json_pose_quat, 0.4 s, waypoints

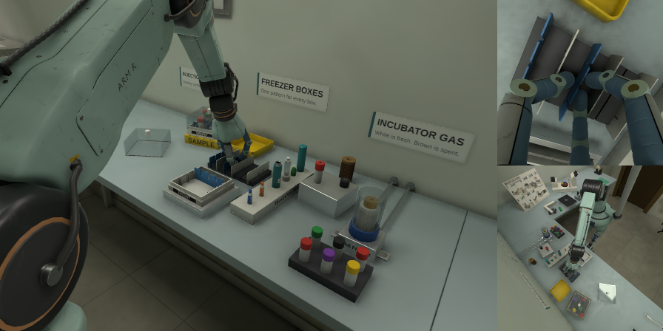R 589 294 40, 31 1 -95, 4 -100 0, 16, tips 0 -16 146, 13 8 146, -14 8 147. Base. Camera -43 -270 469, 68 56 -47, 65 -76 4
{"arm": {"position": [0.589, 0.294, 0.040], "rotation": [0.002, -0.987, -0.018, -0.158], "gripper": 0.016, "thumb": [0.000, -0.016, 0.146], "index": [0.013, 0.008, 0.146], "middle": [-0.014, 0.008, 0.147]}, "base": [0.000, 0.000, 0.000]}

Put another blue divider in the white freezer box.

{"arm": {"position": [0.589, 0.294, 0.041], "rotation": [0.003, -0.987, -0.018, -0.159], "gripper": 0.007, "thumb": [0.000, -0.011, 0.146], "index": [0.010, 0.006, 0.147], "middle": [-0.010, 0.005, 0.147]}}
